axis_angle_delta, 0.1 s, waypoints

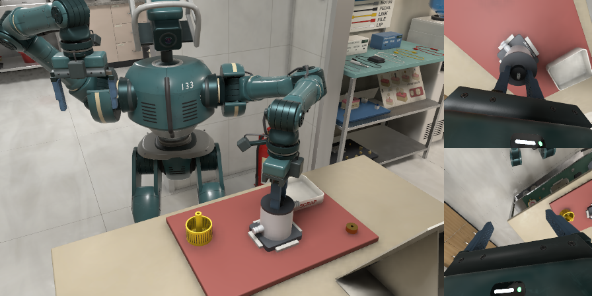R 379 -174 304, 0 0 -100, 0 100 0, 110. L 563 258 126, 0 0 -100, -85 53 0, 32. Base. Camera 1231 71 642, -87 8 -49, 9 100 -1

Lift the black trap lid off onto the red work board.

left position: 0.0 0.0 0.6; rotation: -0.56 -0.01 0.83 0.3; gripper: 0.1
base: 0.0 0.0 0.0
